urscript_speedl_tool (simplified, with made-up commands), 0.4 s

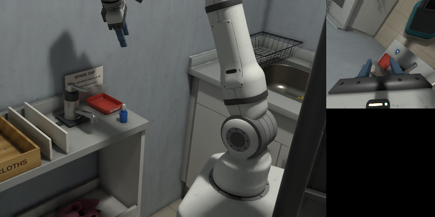R -96 424 1282, 25 92 31, -1 33 -95, 52. Camera 724, 4 47 88, 100 -7 0

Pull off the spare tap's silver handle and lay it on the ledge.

speedl(in_tool([-0.180, 0.068, -0.011, -0.33, -0.36, 0.84]), a=5)
rq_move(134)
